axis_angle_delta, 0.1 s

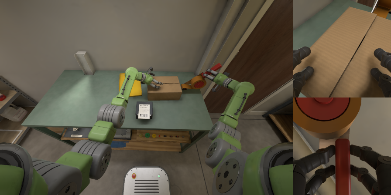R 730 -452 1069, 89 34 -29, -12 81 58, 16, tips 19 -15 147, 18 17 146, -18 15 146, -18 -17 146. L 738 -78 993, 41 -68 -61, -86 -51 -2, 100, tips 18 58 146, 18 -58 147, -18 -57 147, -18 58 147. Base. Head 0 52. Camera 107 -3 1587, 61 0 -79, 0 -100 0

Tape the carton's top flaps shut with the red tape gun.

right position: 0.0 2.0 0.0; rotation: 1.00 0.01 0.00 3.6; gripper: 0.1; thumb: 0.0 2.6 -1.4; index: 0.0 -3.3 -1.8; middle: 0.0 -3.0 -1.6; ring: 0.0 3.3 -1.8
left position: -0.1 0.0 -1.1; rotation: 0.30 0.94 -0.13 0.8; gripper: 10.0; thumb: 0.0 0.0 0.0; index: 0.0 0.0 0.0; middle: 0.0 -0.6 0.0; ring: 0.0 0.0 0.0
base: 0.0 0.0 0.0
head: -0.2 -0.1
